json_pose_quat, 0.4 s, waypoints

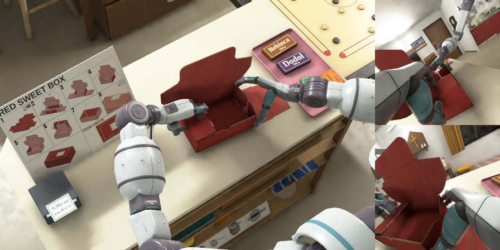R 706 -74 36, 9 84 -53, 100 -10 1, 119, tips 21 -25 144, 30 143 144, 5 140 149. L 727 127 72, -4 -42 -91, 9 90 -42, 28, tips 24 -24 133, 25 -92 135, 8 -54 93. Base. Camera -32 662 1627, 42 -29 -86, -55 -84 1
{"right": {"position": [0.706, -0.074, 0.036], "rotation": [0.323, -0.648, -0.588, -0.361], "gripper": 0.119, "thumb": [0.021, -0.025, 0.144], "index": [0.030, 0.143, 0.144], "middle": [0.005, 0.140, 0.149]}, "left": {"position": [0.727, 0.127, 0.072], "rotation": [0.008, -0.046, -0.975, 0.215], "gripper": 0.028, "thumb": [0.024, -0.024, 0.133], "index": [0.025, -0.092, 0.135], "middle": [0.008, -0.054, 0.093]}, "base": [0.000, 0.000, 0.000]}

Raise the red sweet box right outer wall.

{"right": {"position": [0.706, -0.072, 0.035], "rotation": [0.325, -0.647, -0.589, -0.359], "thumb": [0.022, -0.013, 0.150], "index": [0.030, 0.138, 0.147], "middle": [0.006, 0.130, 0.152]}, "left": {"position": [0.727, 0.125, 0.072], "rotation": [0.008, -0.047, -0.975, 0.215], "gripper": 0.027, "thumb": [0.023, -0.024, 0.133], "index": [0.025, -0.090, 0.135]}}
